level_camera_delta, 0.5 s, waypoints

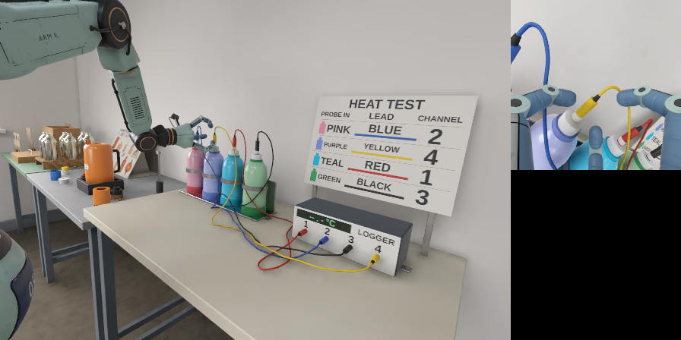R -169 85 1028, 75 -3 66, 64 -23 -74, 54, tips 0 -34 135, 31 18 135, -30 17 135. Base. Camera 345, 1 20 98, 100 -6 0

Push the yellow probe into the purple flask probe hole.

R437490446500500500498t500500500i499499500m500500500 B500500500
